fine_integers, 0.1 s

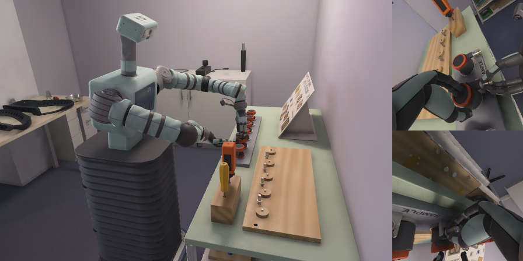R 436 182 45, 100 8 -1, -6 64 -77, 3, tips 13 29 104, 21 47 105, 5 43 104. L 483 215 88, -8 13 -99, -50 85 15, 36, tips 13 -16 105, 20 -66 106, 5 -64 106. Base. Camera 681 -1055 661, -29 87 -40, 95 29 -5
43618,18240,4517,-7455,14376,-6206,306,1346,2905,10416,2082,4662,10536,514,4282,10446,48293,21542,8833,8039,-29842,-2242,3621,1276,-1645,10480,2017,-6619,10617,549,-6433,10629,0,0,0

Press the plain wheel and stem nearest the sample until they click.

43713,18231,4550,-7439,14360,-6193,547,1341,2868,10411,2034,4755,10553,514,4536,10448,48333,21500,9597,8033,-29844,-2214,4210,1285,-1489,10481,2022,-6931,10554,499,-6751,10583,1,4,0
